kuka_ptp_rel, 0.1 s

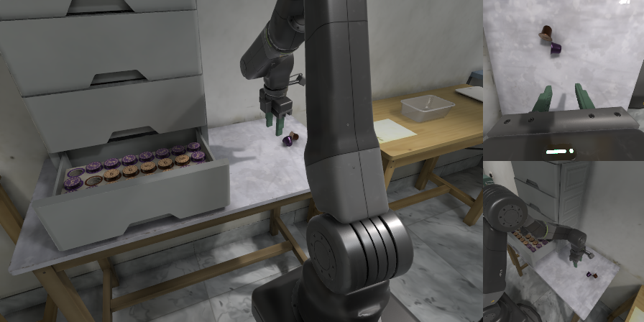R joints 10 35 87 -6 50 -97, 559 -171 109, 13 -11 -99, -99 -3 -13, 45. Torso joints 324. Base. Camera -117 287 536, 74 -37 -57, -45 -89 -1

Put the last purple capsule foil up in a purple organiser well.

PTP_REL {A1 2.21, A2 2.92, A3 -3.96, A4 1.30, A5 2.72, A6 -1.27}
